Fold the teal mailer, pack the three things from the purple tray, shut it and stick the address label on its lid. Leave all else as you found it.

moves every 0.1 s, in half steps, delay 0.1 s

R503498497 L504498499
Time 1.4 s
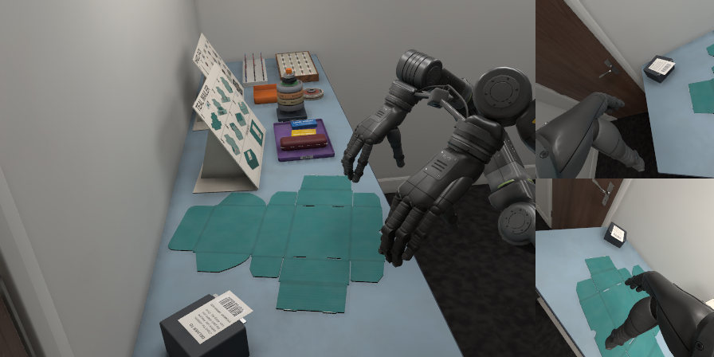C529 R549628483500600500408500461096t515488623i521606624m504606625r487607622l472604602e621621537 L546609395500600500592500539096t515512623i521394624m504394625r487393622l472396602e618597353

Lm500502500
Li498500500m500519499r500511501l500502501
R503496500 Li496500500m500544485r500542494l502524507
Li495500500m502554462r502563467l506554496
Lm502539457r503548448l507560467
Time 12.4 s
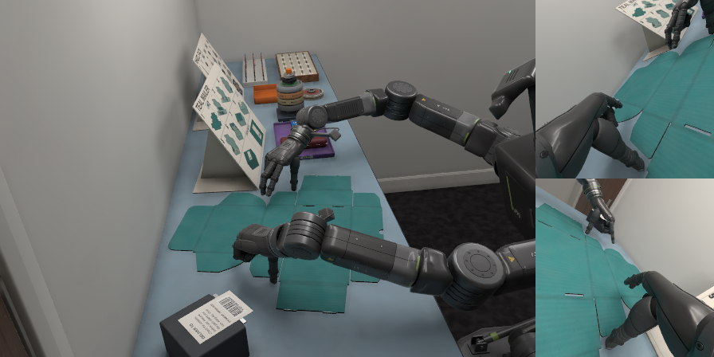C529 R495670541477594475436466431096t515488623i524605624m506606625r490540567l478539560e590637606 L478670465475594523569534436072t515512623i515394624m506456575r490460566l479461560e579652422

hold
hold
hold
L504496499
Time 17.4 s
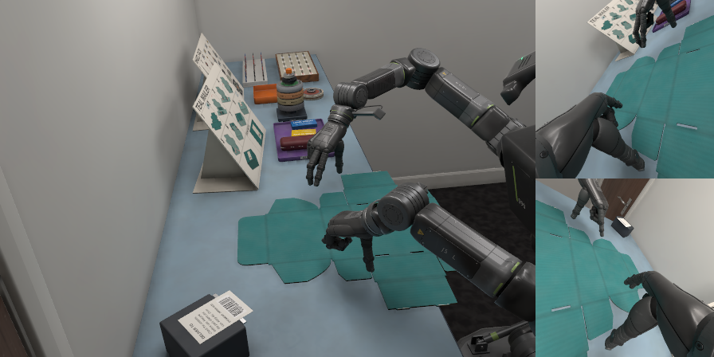C529 R527658536489599488434484426096t515488623i524605624m506606625r490540567l478539560e606615612 L528665460489599511571516431072t516512623i515394624m506456575r490460566l479461560e604645387

R502464499e504464492 Le511476504
R503462500e505462491 Le511474504
R503460500e505460491 Le511472504
R501456502e505458491 Le512472505
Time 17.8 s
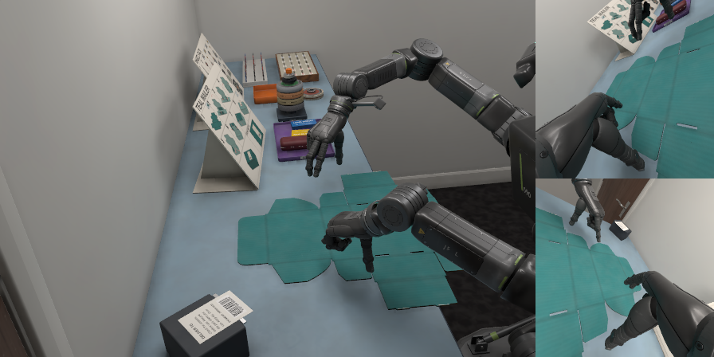C529 R526651536489599488434484426096t515488623i524605624m506606625r490540567l478539560e607608610 L528665460489599511571516431072t516512623i515394624m506456575r490460566l479461560e607640387

R503454500e505456491 Le512468505
R503452500e505456491 Le511470507
R503454500e505456491 Le511472507
R500452500e505454491 Le511470507
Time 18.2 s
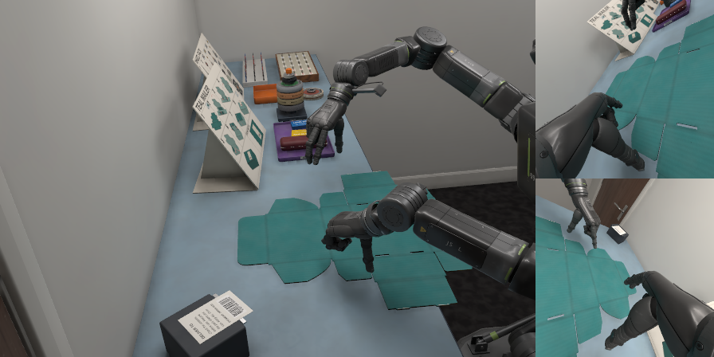C529 R527641536489599488435484426096t515488623i524605624m506606625r490540567l478539560e608597608 L528665460489599511571516431072t516512623i515394624m506456575r490460566l479461560e609633388

R502450499e505454491 Le511468507
R502448499e505454491 Le509470508
R503448500e505454491 L503498500e509470508
R501448502e505454491 Le508470509
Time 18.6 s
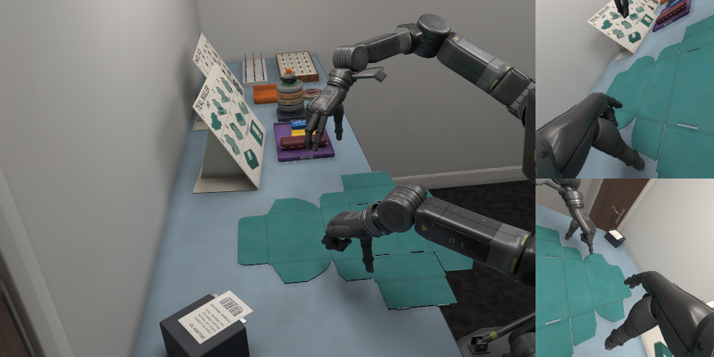C529 R526631536489599488435484426096t515488623i524605624m506606625r490540567l478539560e610588606 L528665460489599511571516431072t516512623i515394624m506456575r490460566l479461560e611626390

R501450502e504456492 Le506470508
R500454500e502458493 Le506472508
R502452499e502456493 Le506472508
R503452500e502456493 Le505472509
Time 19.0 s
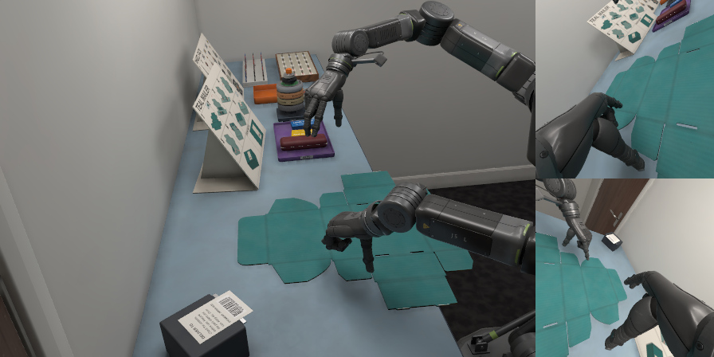C529 R526622536489599488434484426096t515488623i524605624m506606625r490540567l478539560e610579605 L528665460489599511571516431072t516512623i515394624m506456575r490460566l479461560e613620391

R503454500e502458493 Le505472509
R501454502e501460494 L503496500e505474509
R500454500e501458494 Le505472509
R501454502e501456494 Le503472510
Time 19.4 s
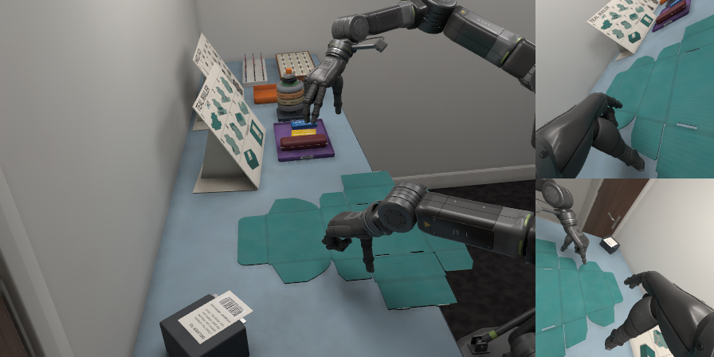C529 R526614536489599488434484426096t515488623i524605624m506606625r490540567l478539560e611573604 L529665460489599511571516431072t516512623i515394624m506456575r490460566l479461560e614616393

R503458500e501458494 Le503472510
R503458500e499460496 Le502476509
R502462499e499462496 Le502476509
R503464500e497462497 Le500476510
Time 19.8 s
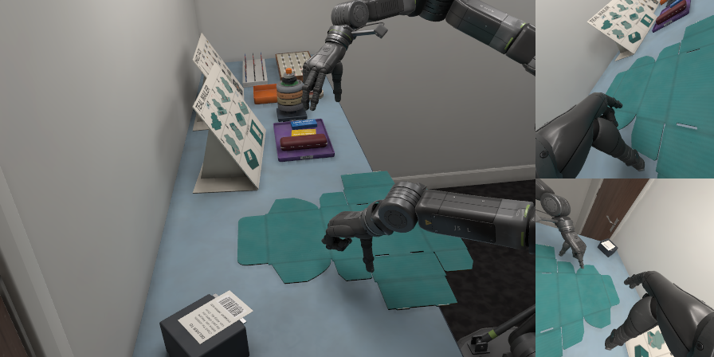C529 R526606536489599488434484426096t515488623i524605624m506606625r490540567l478539560e611564603 L529665460489599511571516431072t516512623i515394624m506456575r490460566l479461560e614611394

R503468500e497466497 Le500480510
R503468500e499472498 L501496502e501484507
R503472500e497478497 Le499488506
R503474500e497480497 Le499488506
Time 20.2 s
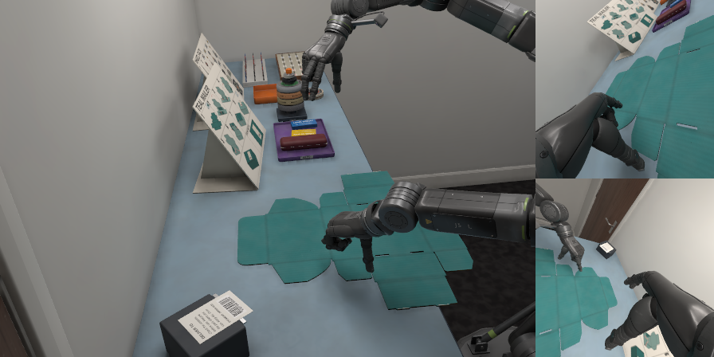C529 R526600536489599488434484426096t515488623i524605624m506606625r490540567l478539560e611557603 L528665460489599511571516431072t516512623i515394624m506456575r490460566l479461560e614607396

R503478500e497482497 Le501490504
R503482500e496486498 Le501492504
R503486500e496492498
R503488500e496494498
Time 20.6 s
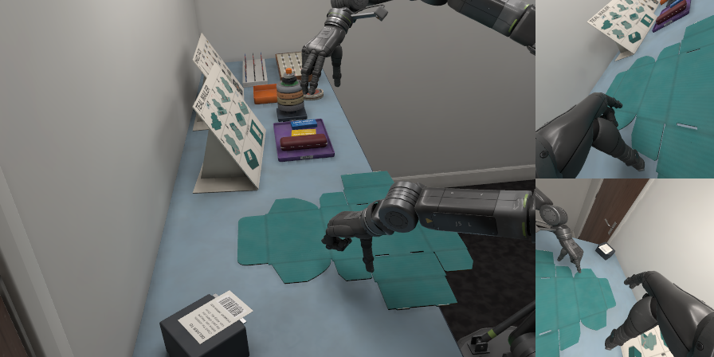C529 R526596536489599488434484426096t515488623i524605624m506606625r490540567l478539560e611554603 L528665460489599511571516431072t516512623i515394624m506456575r490460566l479461560e615605397

hold
hold
hold
hold
R504496507
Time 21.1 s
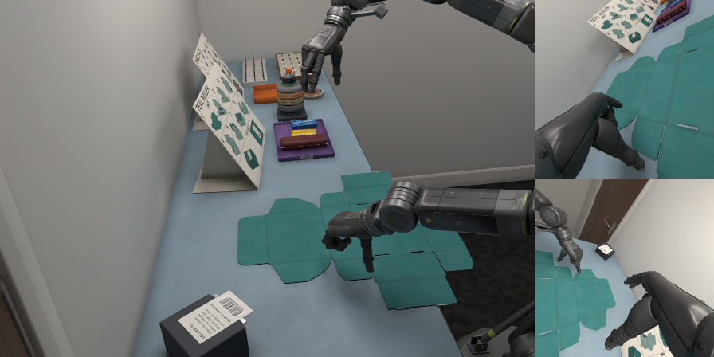C529 R526596536489599488434484426096t515488623i524605624m506606625r490540567l478539560e611553603 L528665460489599511571516431072t516512623i515394624m506456575r490460566l479461560e614604397

R507494521503500500500
R512494540505500503500 L503496500
R518492560507502505500
R525494581509502505500
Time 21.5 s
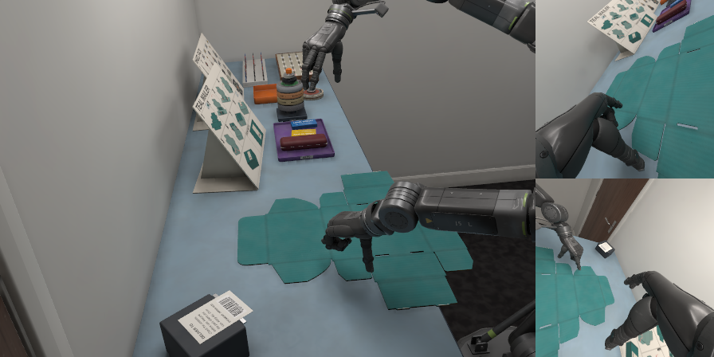C529 R527595543487599491434485426096t515488623i524605624m506606625r490540567l478539560e614553607 L528665460489599511571516431072t516512623i515394624m506456575r490460566l479461560e615604397

R532494595512500505500
R542498608512500505500e558502558
R551502613512500505500e570506564
R562508617512498505500e579516567
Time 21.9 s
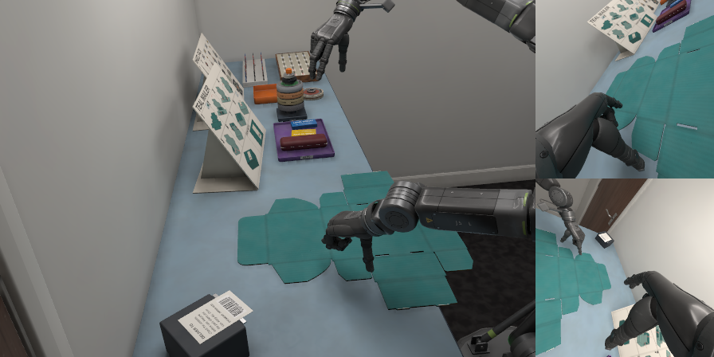C529 R533595560484599498435487425096t515488623i524605624m506606625r490540567l478539560e622553616 L528664460489599511571516431072t516512623i515394624m506456575r490460566l479461560e615604397

R573516614511496507500e587530571
R582524606509494505500e590542569
R587532594507492505500e593552563
R589538577505490503500
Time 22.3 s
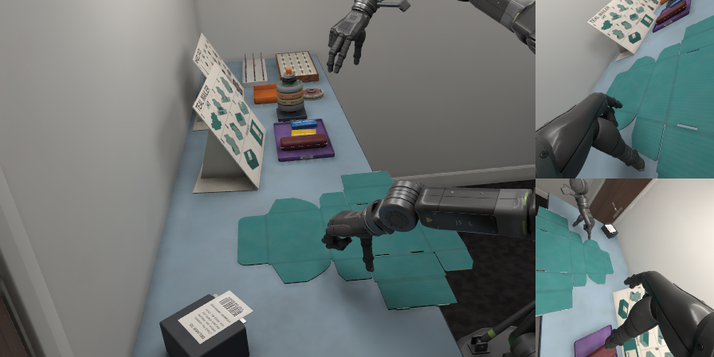C529 R550600585478598504438490422096t515488623i524605624m506606625r490540567l478539560e644561632 L528664460489599511571516431072t516512623i515394624m506456575r490460566l479461560e615604397

R590546556504488505500
R589550536501484507500
R585552515498482507500
R579550495496480508500
